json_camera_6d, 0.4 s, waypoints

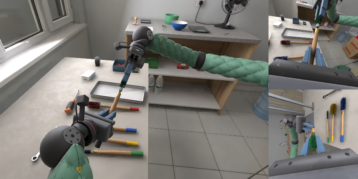R -36 -36 566, -35 89 -30, -18 25 95, 21. L -85 85 516, 34 -19 92, 92 26 -28, 17. Camera 577, 4 -81 -59
{"right": {"position": [-0.036, -0.036, 0.566], "rotation": [-0.920, -0.385, -0.079, -0.185, 0.247, 0.951], "gripper": 0.021}, "left": {"position": [-0.085, 0.085, 0.516], "rotation": [0.183, -0.948, -0.262, 0.924, 0.257, -0.283], "gripper": 0.017}}

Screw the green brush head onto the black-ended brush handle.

{"right": {"position": [-0.035, -0.036, 0.565], "rotation": [-0.724, -0.050, 0.688, 0.597, 0.455, 0.661], "gripper": 0.015}, "left": {"position": [-0.085, 0.085, 0.516], "rotation": [0.183, -0.947, -0.264, 0.924, 0.258, -0.284], "gripper": 0.000}}
